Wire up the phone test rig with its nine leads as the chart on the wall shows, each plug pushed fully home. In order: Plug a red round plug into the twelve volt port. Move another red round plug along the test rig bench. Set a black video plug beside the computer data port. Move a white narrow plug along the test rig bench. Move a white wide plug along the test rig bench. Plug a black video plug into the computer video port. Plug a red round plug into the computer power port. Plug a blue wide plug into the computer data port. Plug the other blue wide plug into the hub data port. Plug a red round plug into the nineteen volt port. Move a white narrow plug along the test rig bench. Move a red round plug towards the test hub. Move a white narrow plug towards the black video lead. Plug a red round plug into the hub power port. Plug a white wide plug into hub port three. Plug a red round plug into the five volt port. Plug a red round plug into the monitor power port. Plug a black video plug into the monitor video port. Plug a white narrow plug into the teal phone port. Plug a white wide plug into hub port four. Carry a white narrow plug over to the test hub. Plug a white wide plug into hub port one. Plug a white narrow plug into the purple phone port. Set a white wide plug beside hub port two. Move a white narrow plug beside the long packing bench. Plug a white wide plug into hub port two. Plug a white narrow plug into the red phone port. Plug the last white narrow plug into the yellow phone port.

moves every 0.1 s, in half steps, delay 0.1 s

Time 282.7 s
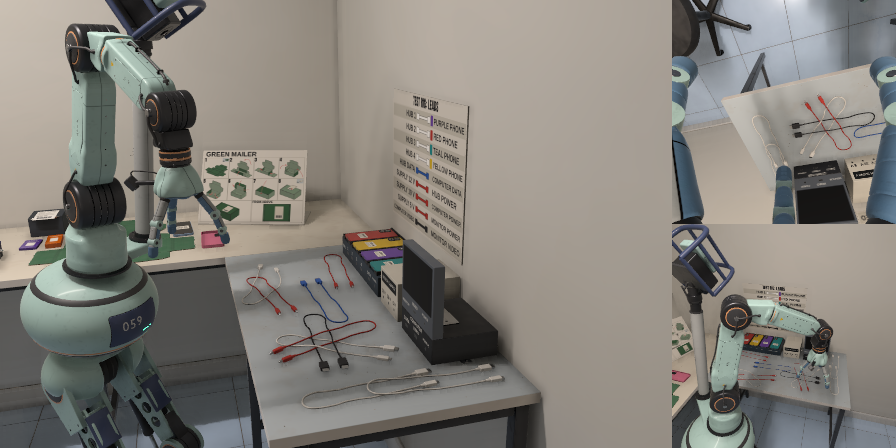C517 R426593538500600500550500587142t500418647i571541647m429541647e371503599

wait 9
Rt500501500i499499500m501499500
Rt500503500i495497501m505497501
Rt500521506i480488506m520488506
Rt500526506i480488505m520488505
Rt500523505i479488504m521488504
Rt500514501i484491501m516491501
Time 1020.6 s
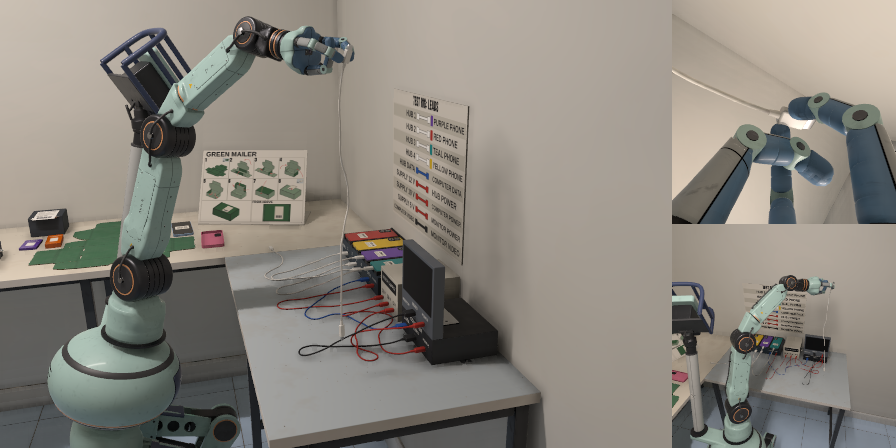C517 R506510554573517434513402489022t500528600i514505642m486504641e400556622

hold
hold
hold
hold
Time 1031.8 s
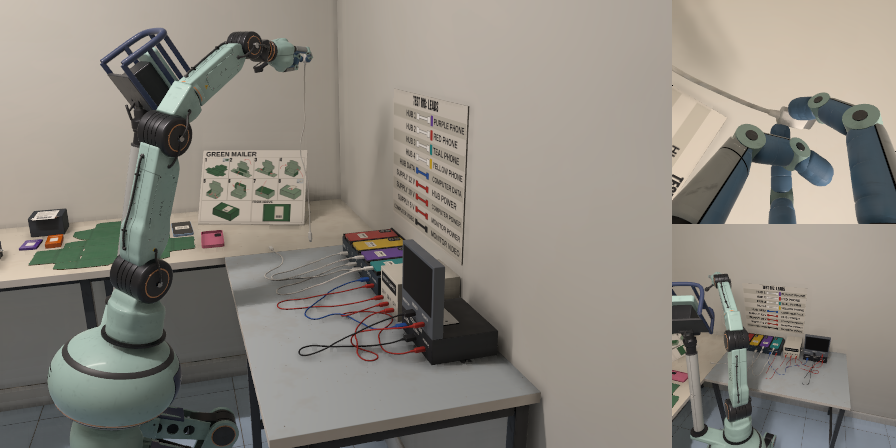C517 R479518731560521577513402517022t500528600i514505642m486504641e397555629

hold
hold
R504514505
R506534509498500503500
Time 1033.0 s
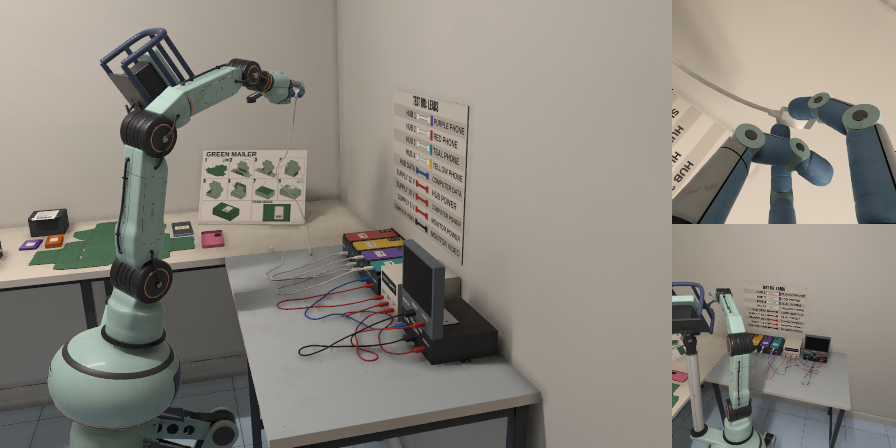C517 R469548730549537579519407531022t500528600i514505642m486504641e388553615

R447562482482490512500
R447564482480490510500
R445566480480490510500
R446564479481490509500
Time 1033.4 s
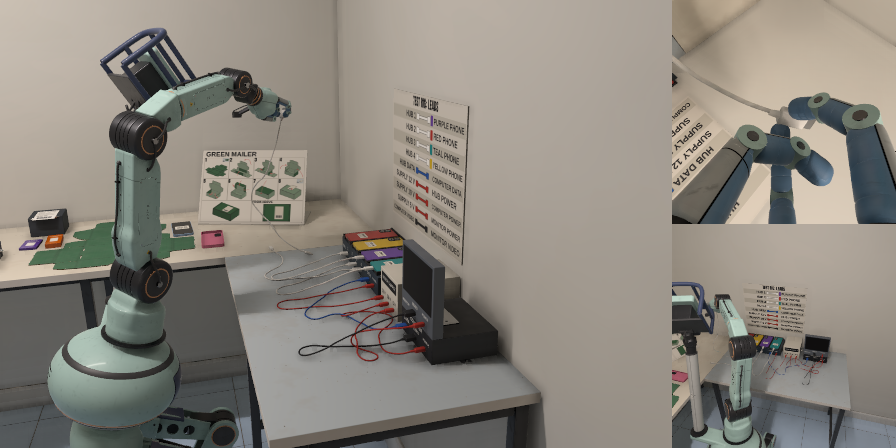C517 R457562726540551576523414545022t500528600i514505642m486504641e385554608

R455566473481492509500
R466568466480494510500
R478566455480502510500
R491564447477510511500
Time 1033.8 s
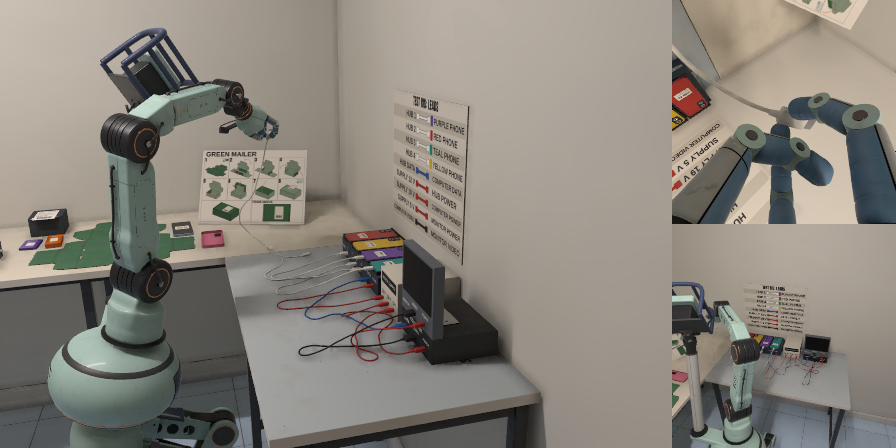C517 R448577719533563570527422557022t500528600i514505642m486504641e382554603

R500560441479512512500
R506562440479514512500
R512562442480514510500
R517562448480514510500
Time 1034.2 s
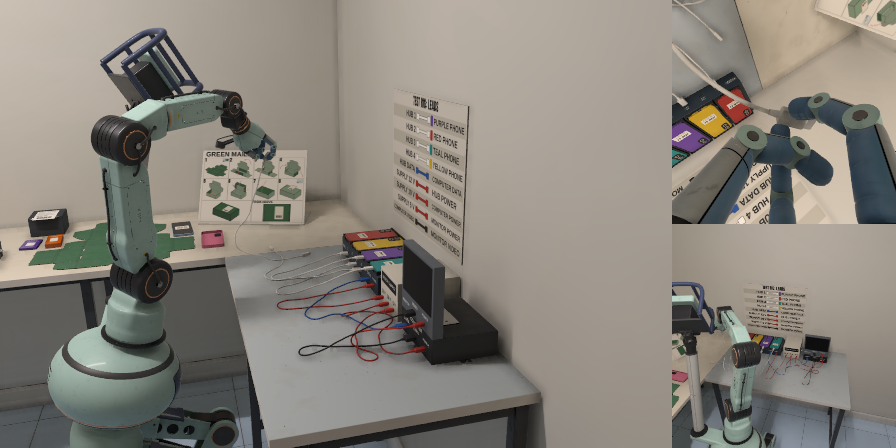C517 R448591706533575557539434565022t500528600i514505642m486504641e377555600

R529566457482518512500
R540568467485522511500
R549568476485526511500
R554566480486526510500
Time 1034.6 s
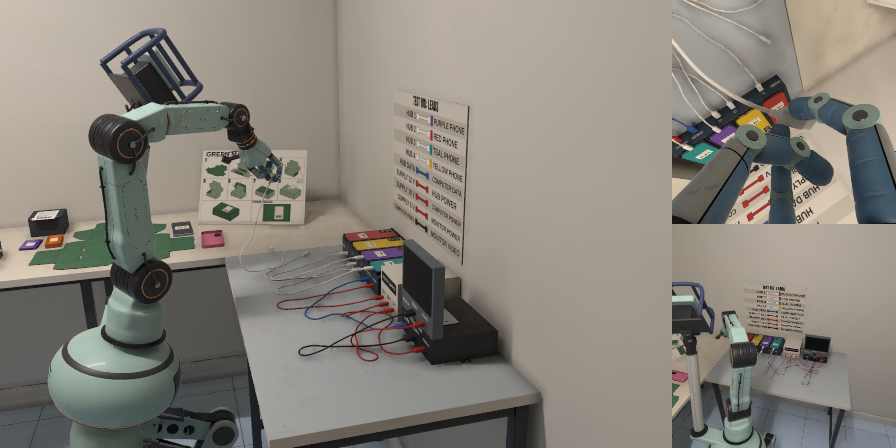C517 R455606697533584543553446565022t500528600i514505642m486504641e378553607

R553564481487526511500
R554564482487526511500
R556566483487526511500
R556566486489526512500
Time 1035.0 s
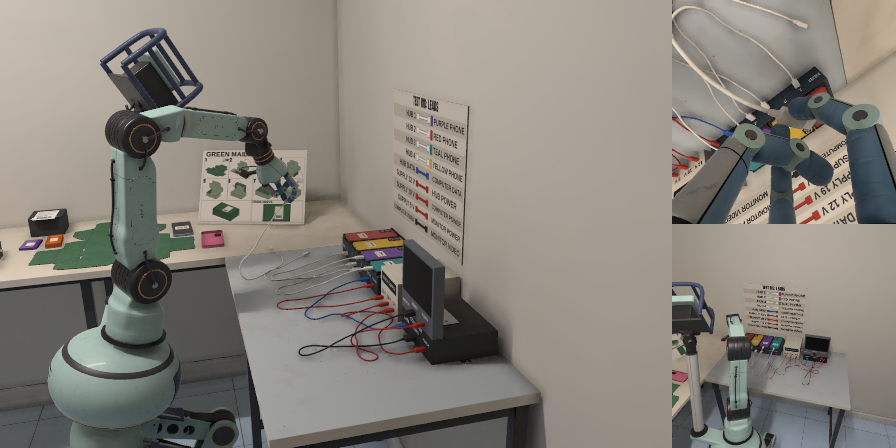C517 R467620693533590528569457558022t500528600i514505642m486504641e386553617

R557566489493524510500
R558564495494522508500
R558566497494522508500
R560566499495522507500
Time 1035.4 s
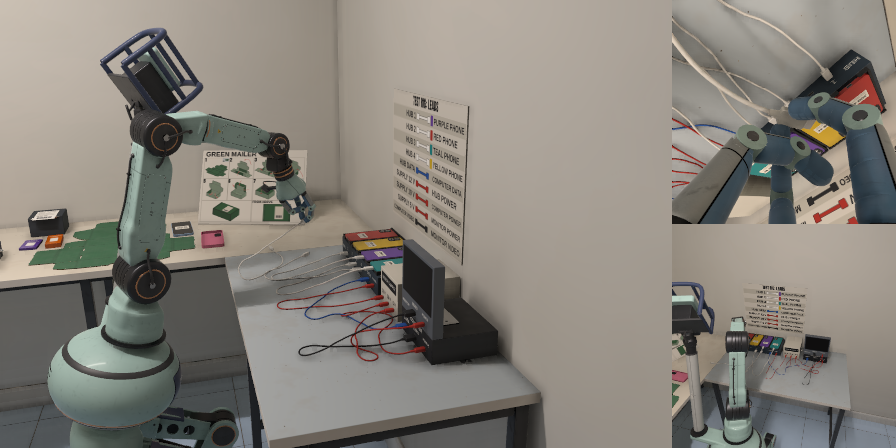C517 R479635691529594518582466547022t500528600i514505642m486504641e398556628

R560564499495522507500
R559562500495522507500
R559564500497522505500
R554560500497520505500
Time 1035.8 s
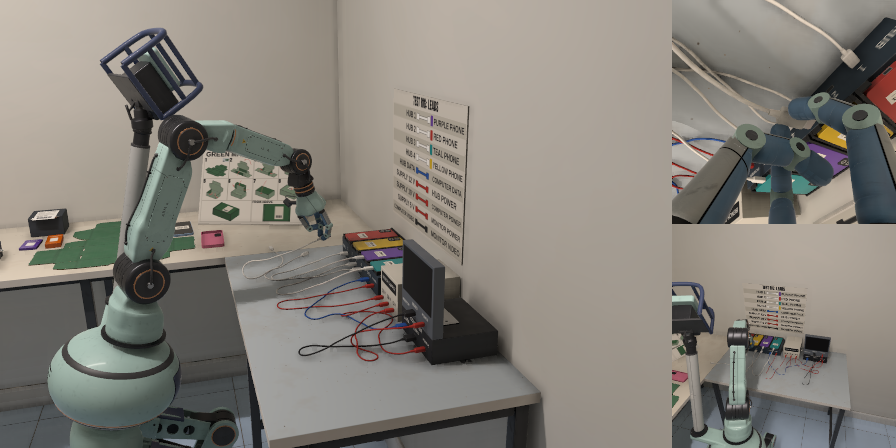C517 R492649690526596510590473533022t500528600i514505642m486504641e412562637

R543544499499516504500
R528530498500510503500
R513514499500504500500
hold
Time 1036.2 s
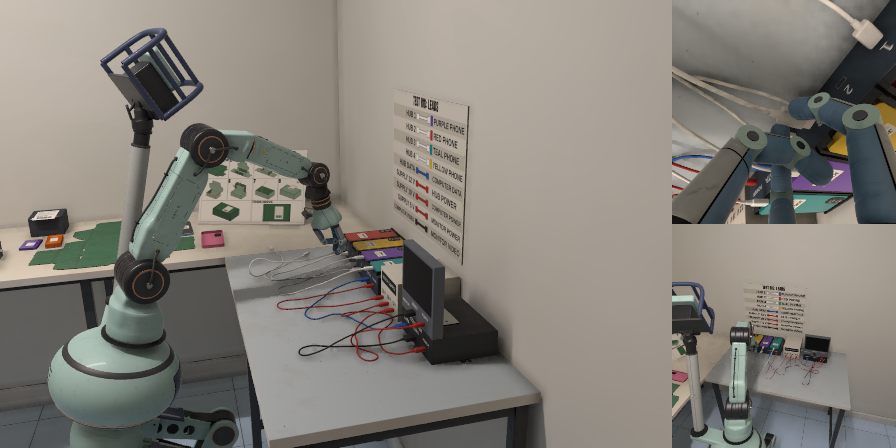C517 R501658690523597506594476524022t500528600i514505642m486504641e419566641

R500500500
hold
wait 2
R499500502
hold
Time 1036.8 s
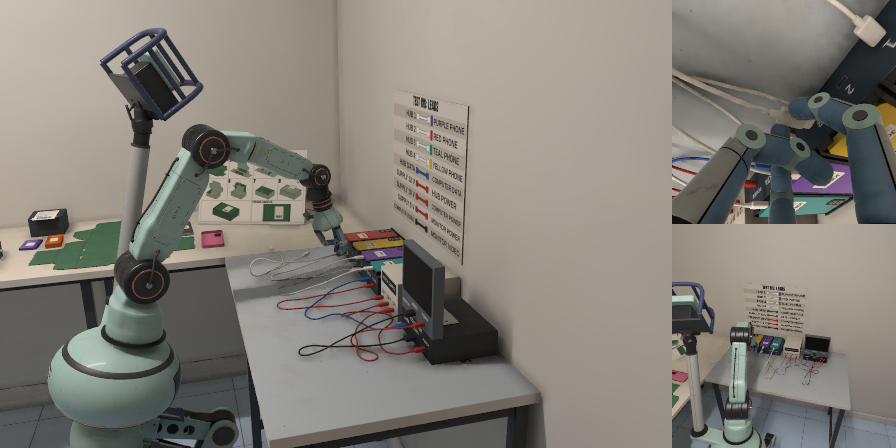C517 R501658690524597506594476524022t500528600i514505642m486504641e418566641

hold
hold
R499504509499502502500
R499510519
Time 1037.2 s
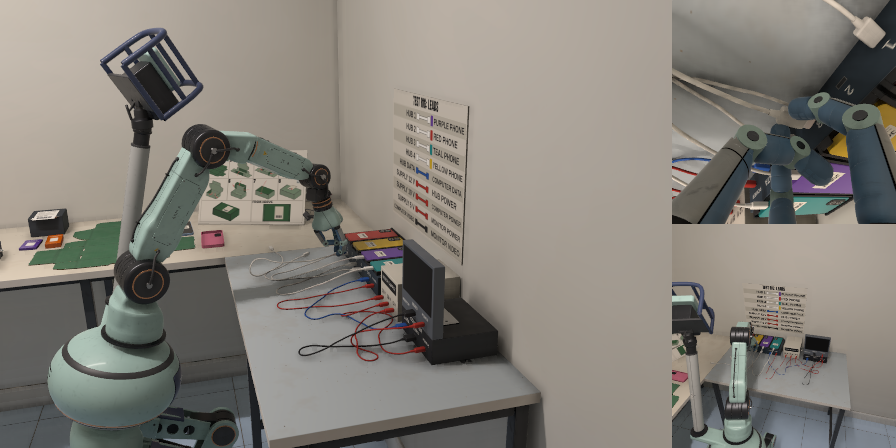C517 R501658690524597506594476524022t500528600i514505642m486504641e419566642

R498518530499504502500
R497522539499506502500
R499526539499508502500
R503530537499508502500
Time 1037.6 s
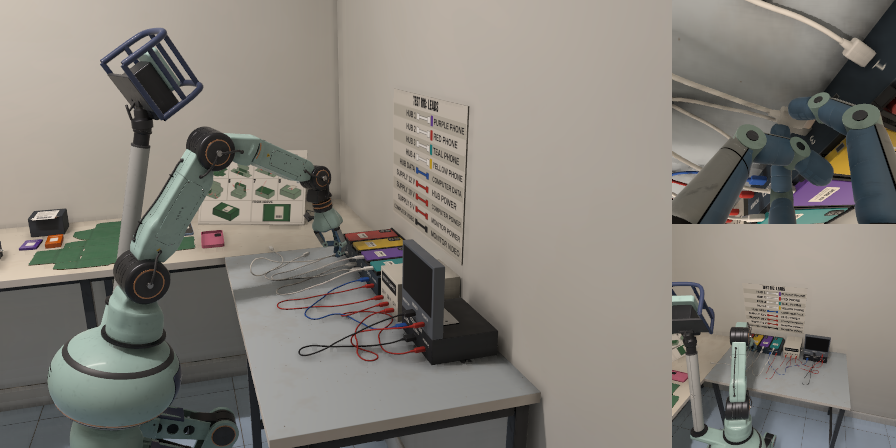C517 R500662697522597504595477521022t500528600i514505642m486504641e422570647

R507526522
R507518510500502500500
R506508502
hold
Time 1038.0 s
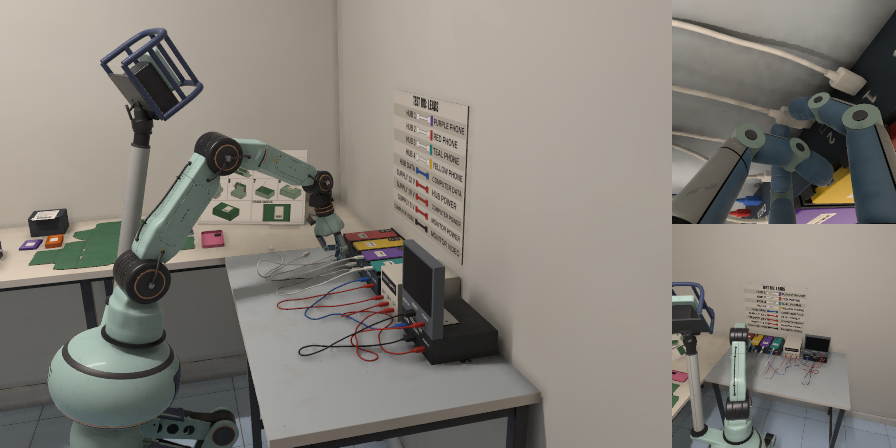C517 R501667701522598503596478517022t500528600i514505642m486504641e425573650

hold
hold
R508500503495506504500
R515500503491512509500
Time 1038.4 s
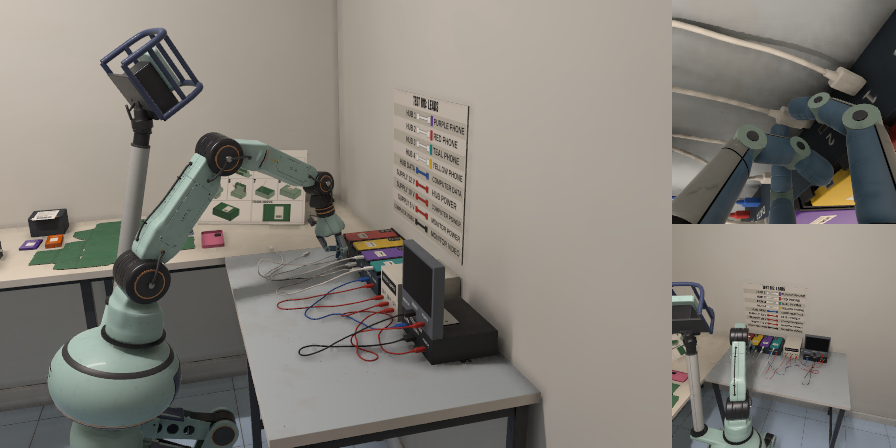C517 R502667701521598501597479516022t500528600i514505642m486504641e426574651

R517500504
R513500502t500500501
R512500501t500500502
R509500501498500499500
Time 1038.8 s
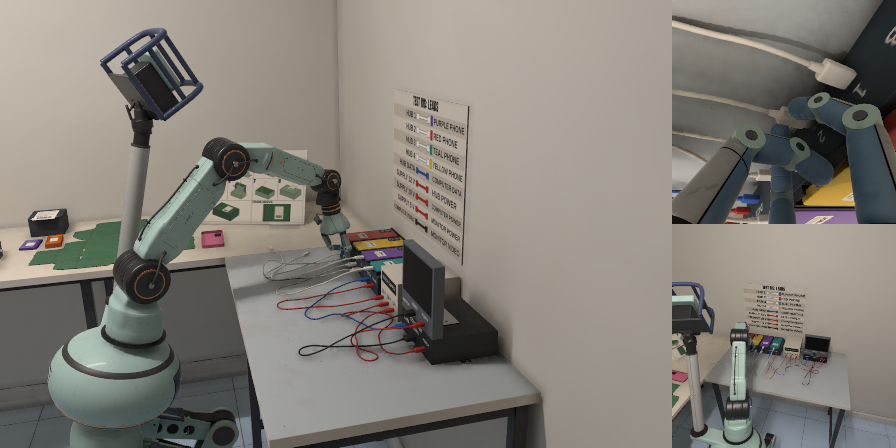C517 R505667702518598498598482513022t500528601i514505642m486504641e429577653

R506500502501500491500
R503500502506500482500
R503500500506500477500t500500498
R503500500505500479500
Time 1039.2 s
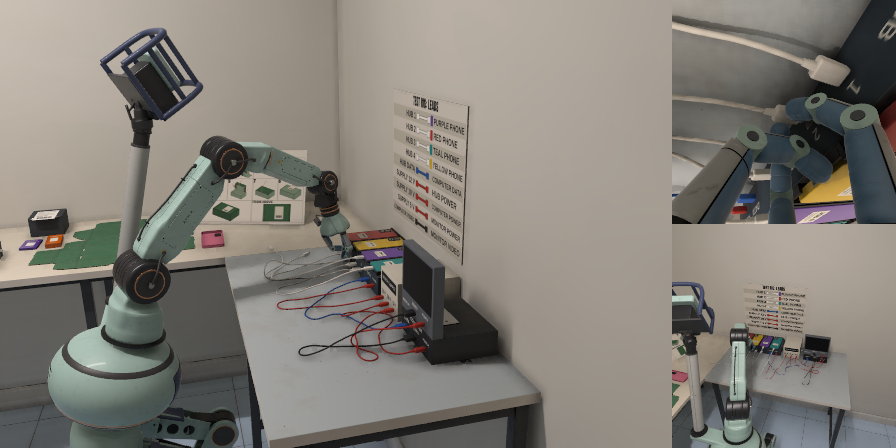C517 R506667702528596501595472512021t500528602i512503641m486504641e426574651

R502500501502500487500i495501499
R502498501502500494500
Ri495502499
Rt500500501
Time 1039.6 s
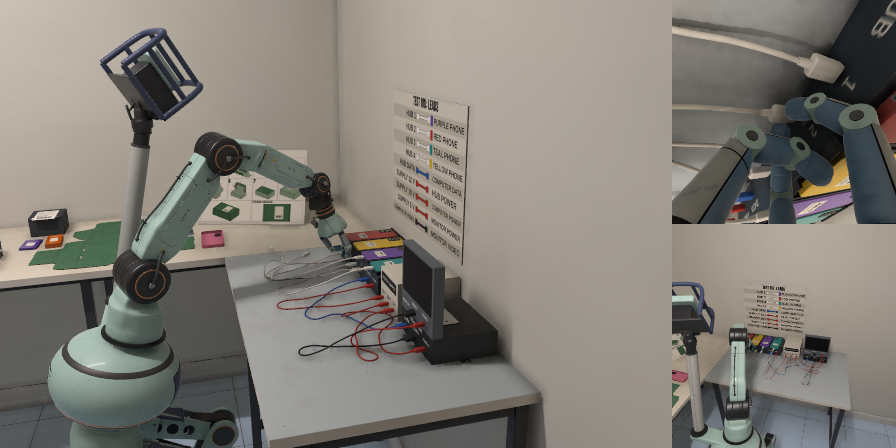C517 R507666702534594502593466512021t500528600i512503641m487504641e424573650

R500502500
hold
Rt500500501
hold
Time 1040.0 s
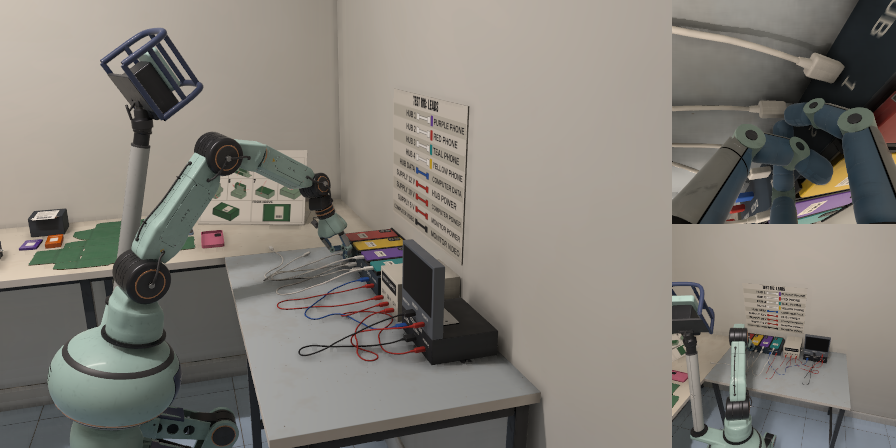C517 R507667702534594502593466512015t500528601i508505640m492504639e424573650

Rt500500499
hold
R498500499
R490500497
R481498496
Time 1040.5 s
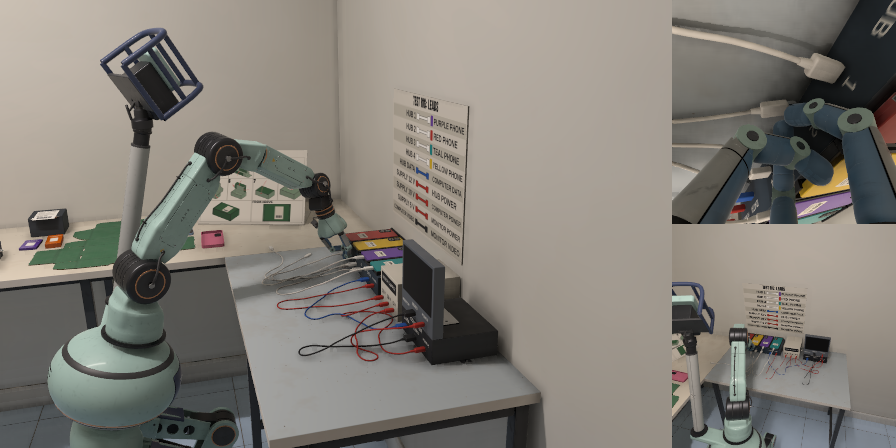C517 R507667702534594502593466512015t500528600i508505640m492504639e424573650

R480500498501504498500t500500501
R484502498
R492502501501502498500t500500502
R497500500
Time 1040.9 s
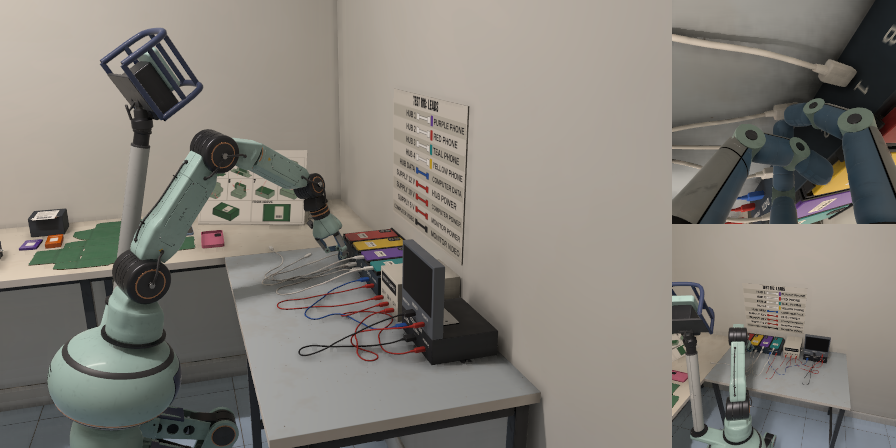C517 R503667702535594502593465510015t500528601i508505640m492504639e422571649

hold
Rt500500498
hold
hold
Ri515509506m485509507
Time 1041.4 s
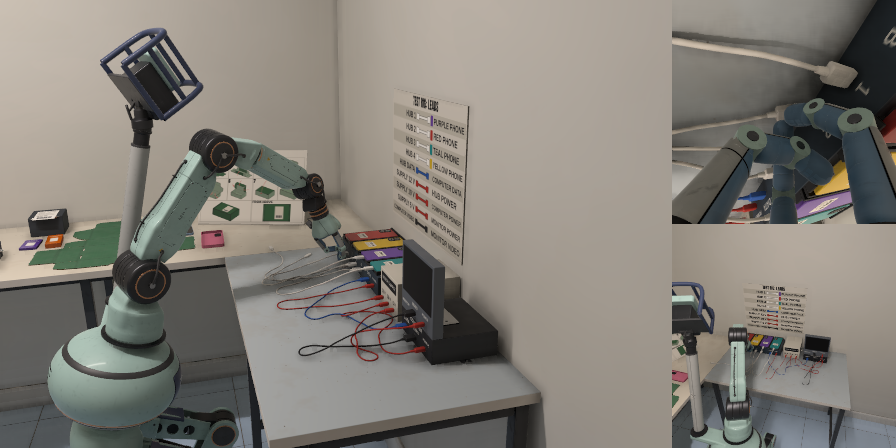C517 R503667702536593502593464510015t500528600i508505640m492504639e422571649

hold
Rt500500501
hold
Rt500500502i502501501
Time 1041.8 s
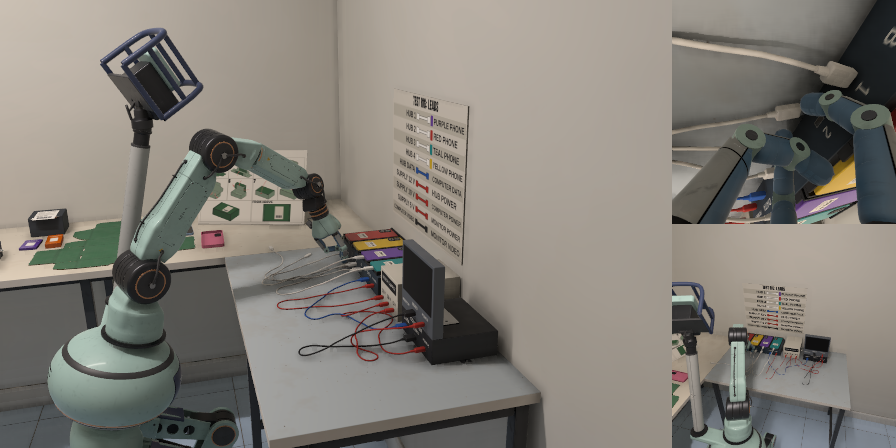C517 R503667702536593502593464510037t500528601i522513646m478512646e422571649

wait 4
Ri492495502m508496502
hold
Ri492495501m508496501
Ri490494498m510494499
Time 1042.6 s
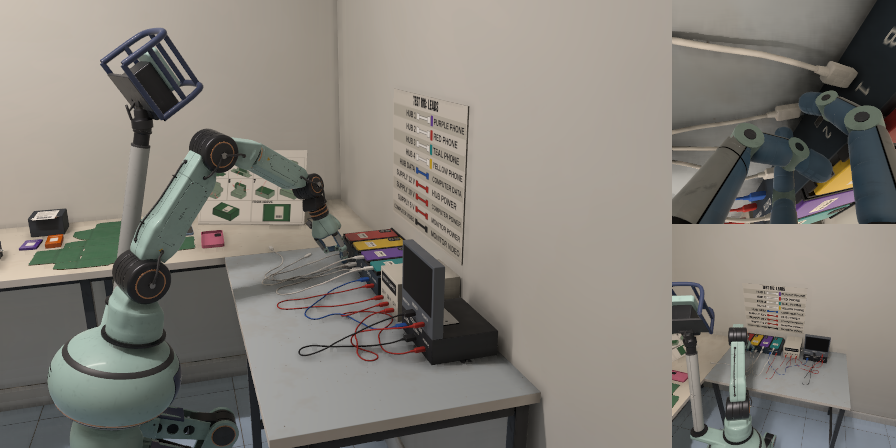C517 R503667702536593502593464510029t500528603i517510649m483510648e422571649

Ri491495498m509495498
hold
hold
hold
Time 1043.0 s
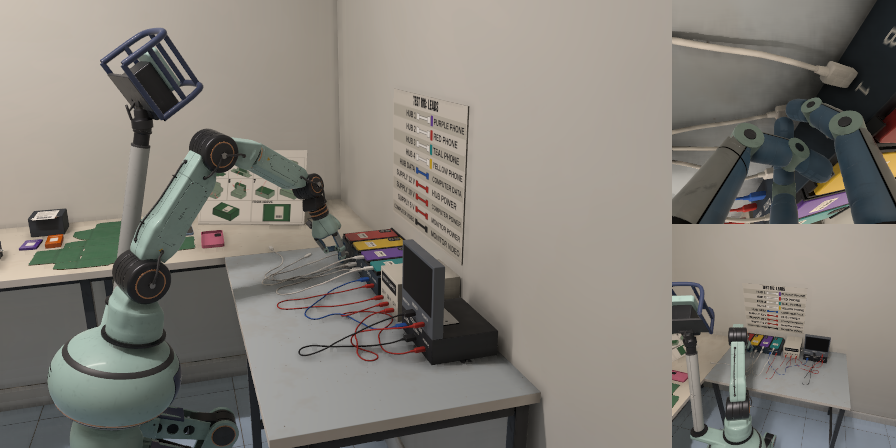C517 R503667702536593502593464510015t500528603i508505647m492505647e422571649

hold
R505500496498496499500t500500499
R509500491496492495500t500500498
R513502489494486491500
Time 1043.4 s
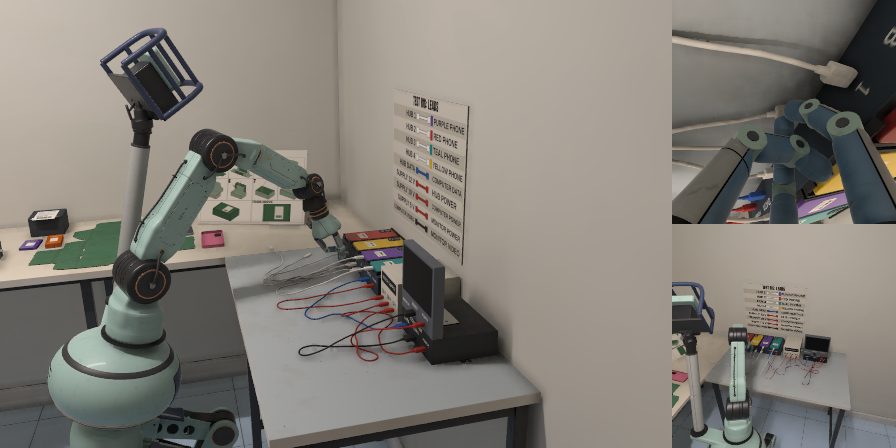C517 R503667701536593502592464512015t500528602i507504647m492505647e422570649

R515504489493480490500
R514508490494482491500
R508508496496490495500t500500501
R503504500498496496500
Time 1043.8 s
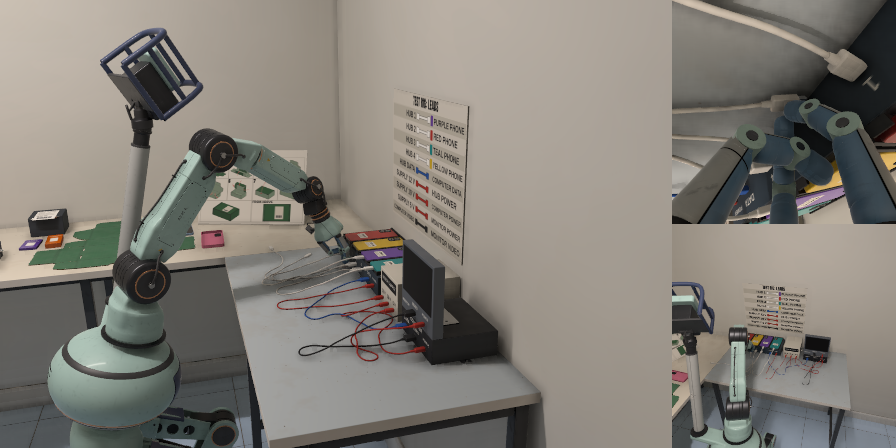C517 R506668699542591503588459523015t500528601i507504647m492505647e422570648

R500502500t500500502
Rt500500501i499499500
hold
Rt500500498i499498499
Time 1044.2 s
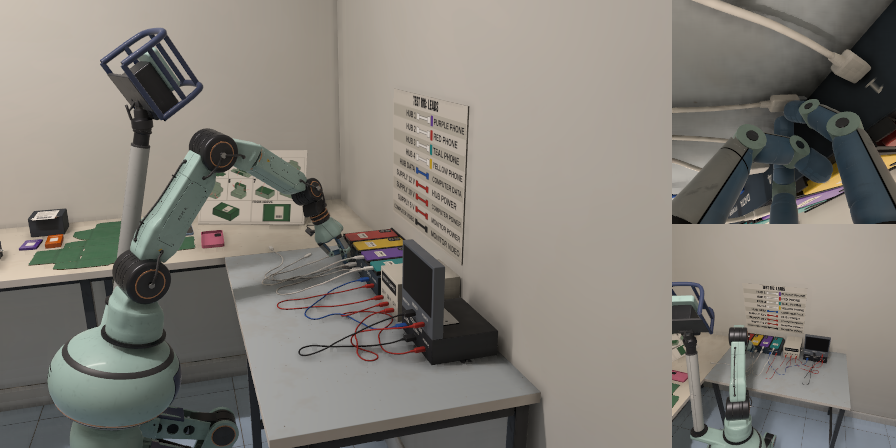C517 R507668699543590503587458525014t500528601i506504646m492504647e422570648

Ri499498499
R500504500
R500506500
R500500500i500499499
Rt500500501i501499500
hold
Rt500500502i500501501
Rt500500501
Ri500502502
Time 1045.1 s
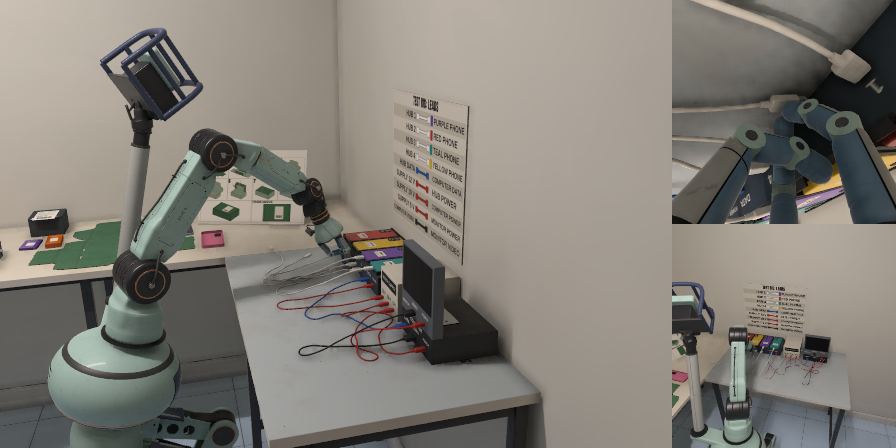C517 R506668699543590502587458525014t500528602i507504647m492504647e422570648

Rt500500498
R500502500t500499498i501502501
R500504500
R498504499i502501499
R494504498i502500499
R490502497t500501501i503498499
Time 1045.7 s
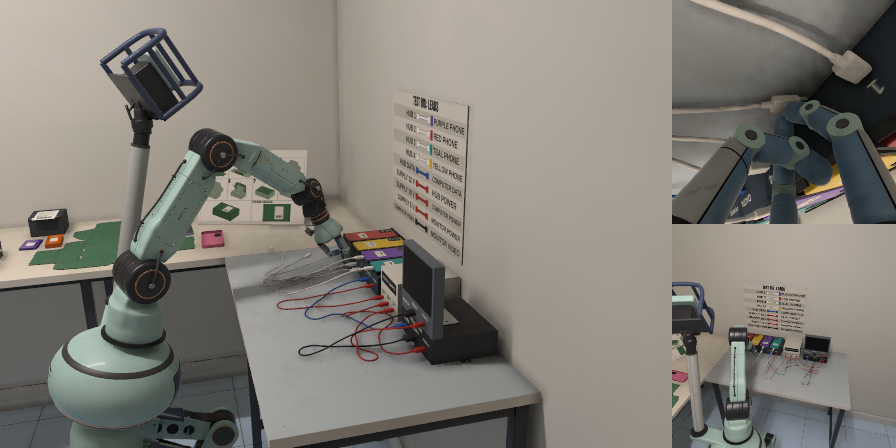C517 R506669699543590502587458525015t500528600i507506646m492504647e421570648

R487500498i502495499
R483502496t500501502i501494500
R479502495t500500501i499495500
R475500494i497499501
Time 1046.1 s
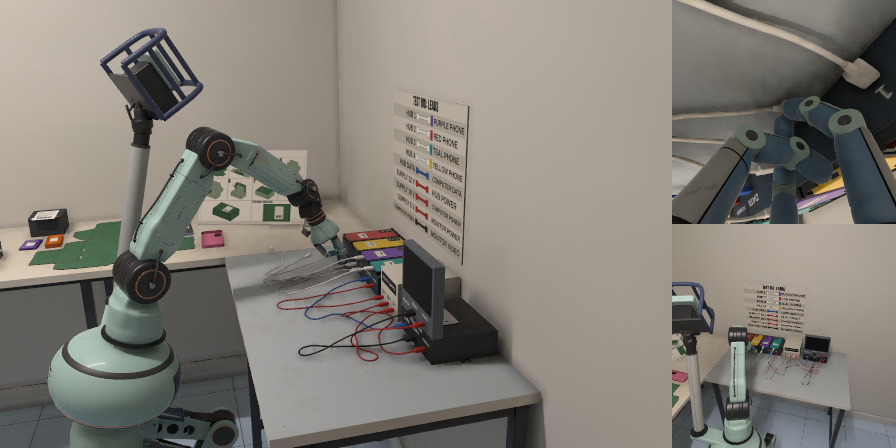C517 R502669698543590503587458525015t500528602i509501646m492504647e419568647

R473502493t500499498i496502501
R471502492i498503500
R471500492
R470502494i500501499
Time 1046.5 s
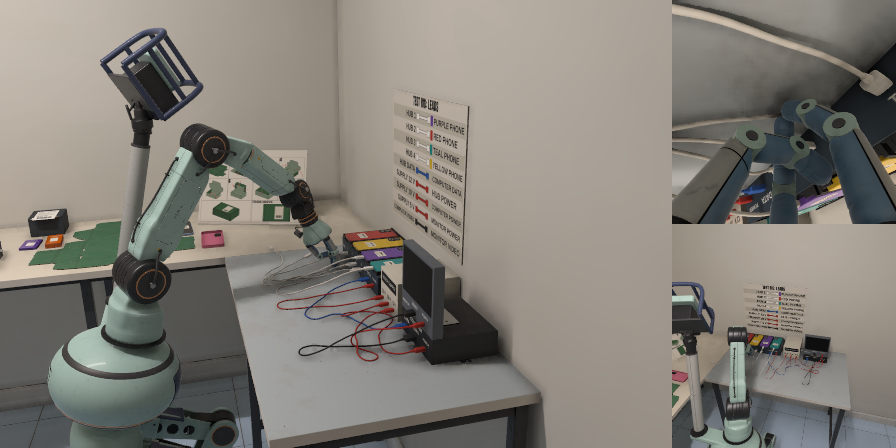C517 R496669696543590503587458525013t500528600i507503647m492505647e416566645

R472502495i500501500
R472502495t500501501
R471502492
R471502492t500501502
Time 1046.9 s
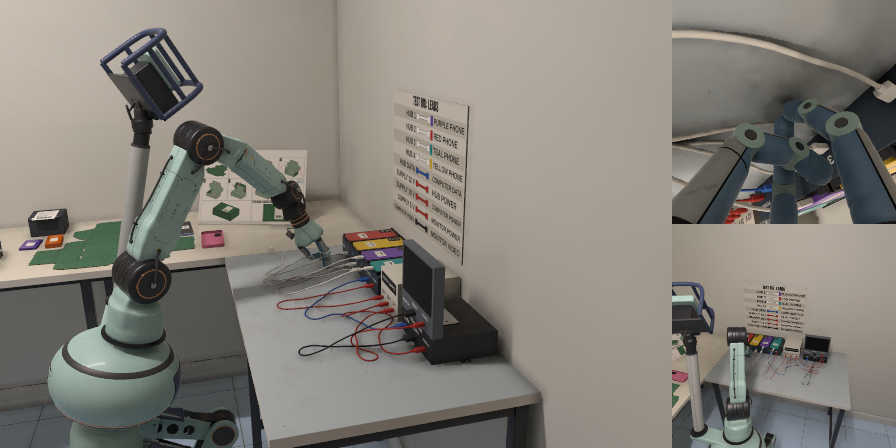C517 R490670695543590503587458525014t500528601i507504647m492505647e413564643

R475502494t500500501
R478504497
R481504496t500499498
R488502496
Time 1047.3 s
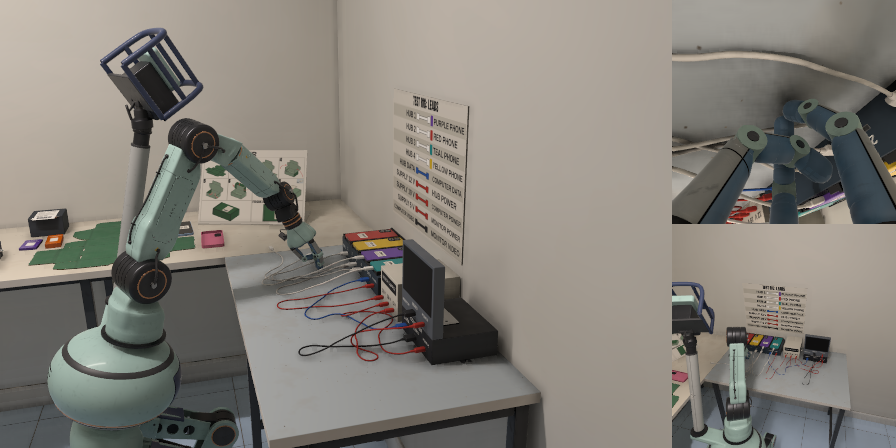C517 R485670694543590503587458525014t500528602i507504647m492505647e410562641

hold
hold
R500498500t500498504i499500498m502499498
R500484500t500474527i504503487m496502487
R499470504499496502500t500453531i512507487m488507487
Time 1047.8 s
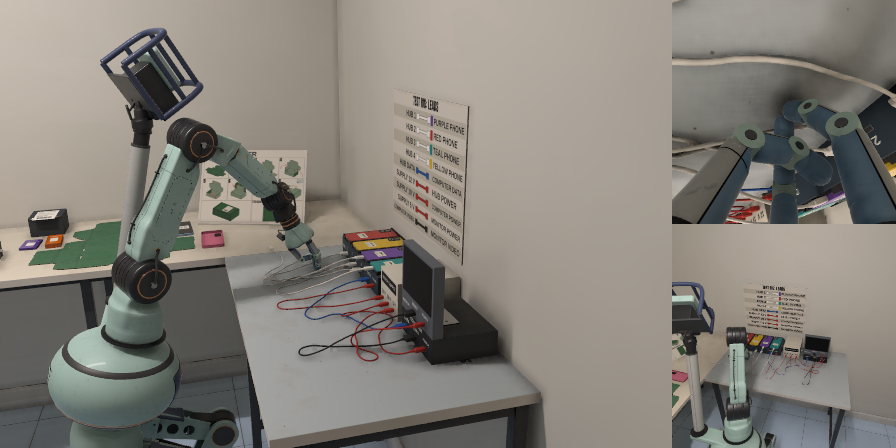C517 R484670694543590502587458525012t500526604i507504646m493504645e410562640

R495460528497478515500t500458523
R489460553496458527500i509506496m491505496
R487472567491446533500t500490502
R486486571487440535500
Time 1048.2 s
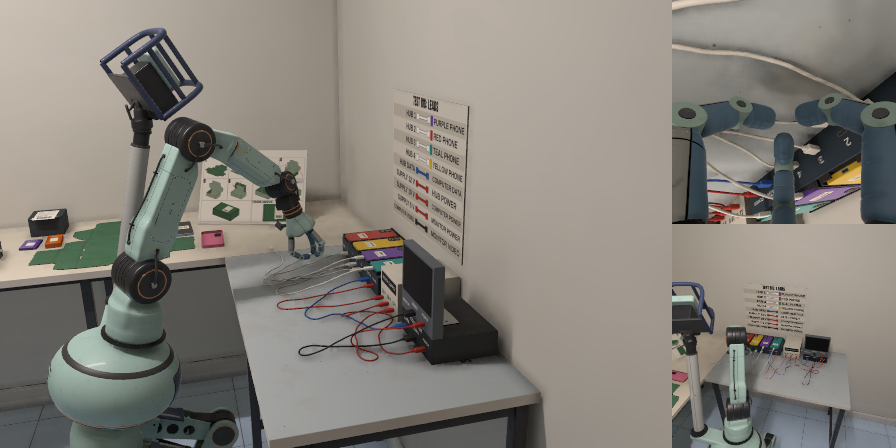C517 R482662700533594507586467540023t500482632i517510633m482510633e410562641

R485494573486440534500i501500500
R483496572484444530500
R487498557487458522500
R490500542491474513500
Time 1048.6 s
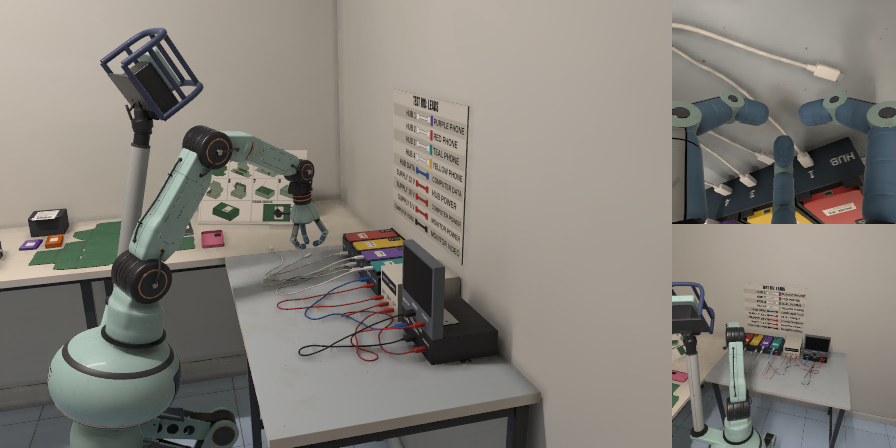C517 R478660716504600503562495578028t500478633i519511633m481511632e420572655

R495500521495488507500
hold
hold
R500500500
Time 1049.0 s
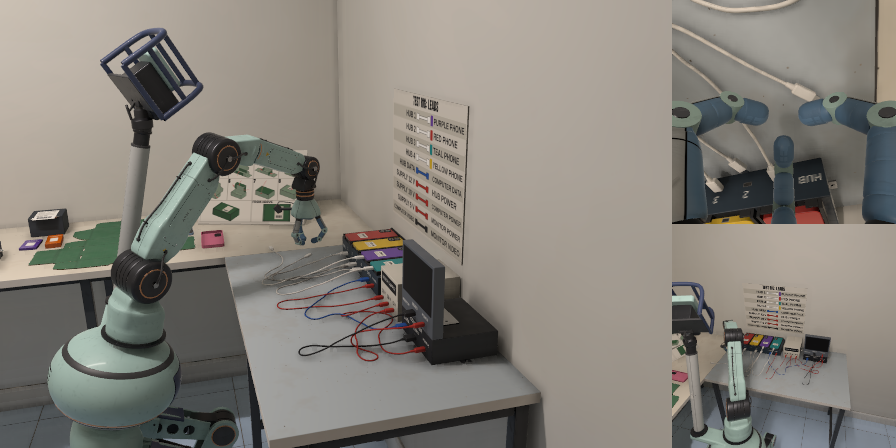C517 R477660720500600500556500583028t500478633i519511633m481511632e422574658

hold
Rt500510506
Rt500513503
Rt500519493
Rt500522487
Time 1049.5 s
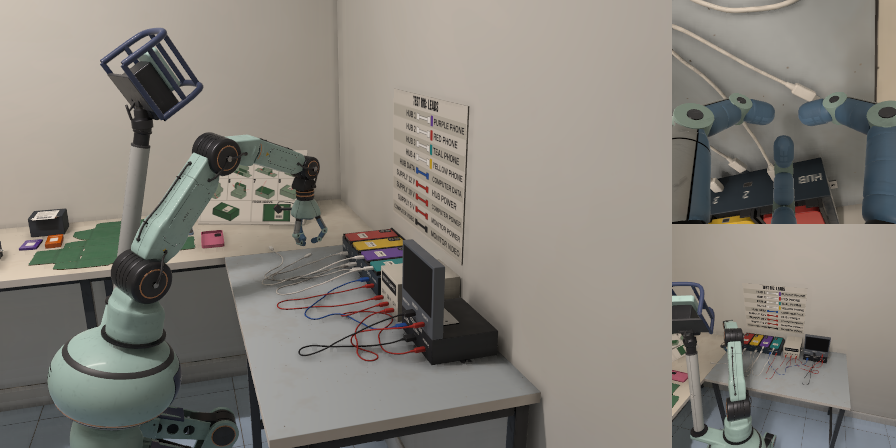C517 R477660720500600500556500583021t500488636i519511633m481511632e422574658

Rt500521486
Rt500519484
Rt500517482
Rt500515482
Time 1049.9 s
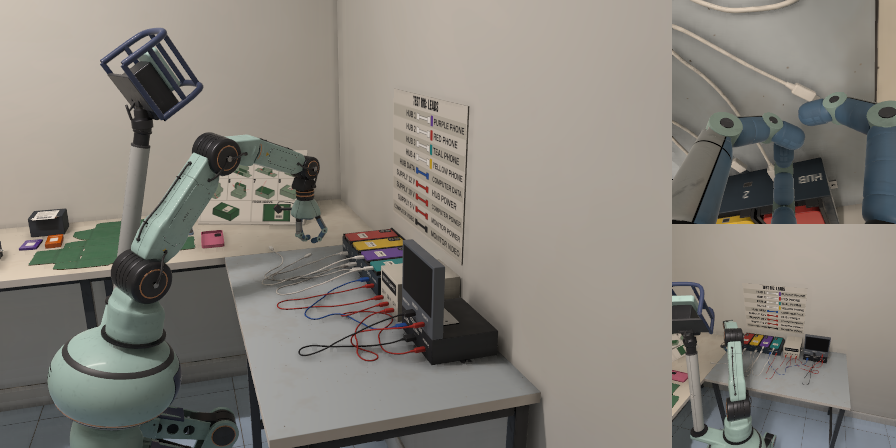C517 R477660720500600500556500583023t500515617i519511633m481511632e422574658

Rt500511487
hold
hold
R499514504500498500500
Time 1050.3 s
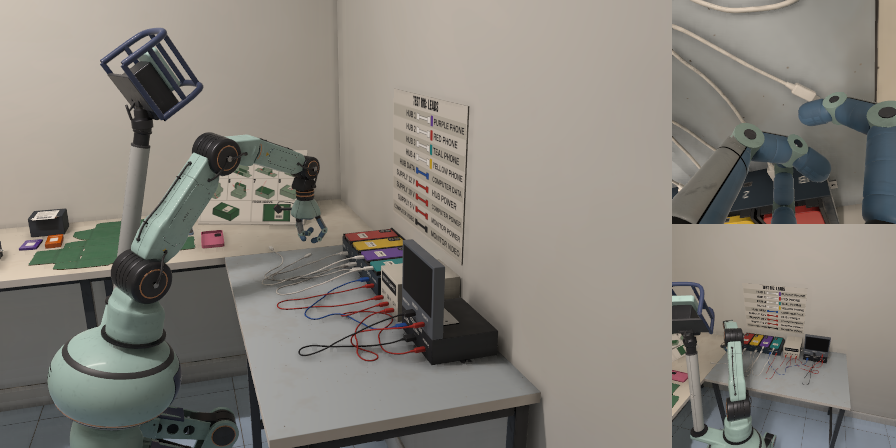C517 R477660720500600500556500583032t500528601i519511633m481511632e422574658

R497528508500496500500t500500501
R495548511500494500500
R495558511501494498500
R497550508
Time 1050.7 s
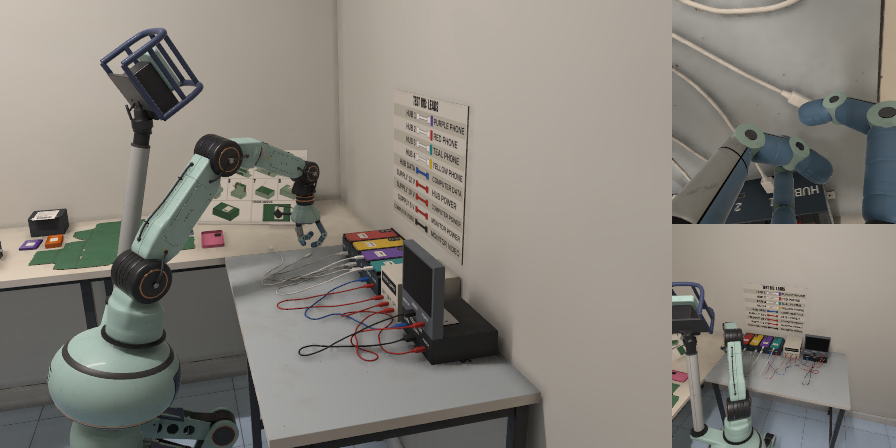C517 R476666722500600500553500585032t500528602i519511633m481511632e423576660

R499534502
R498522499
R500512500
R500506500
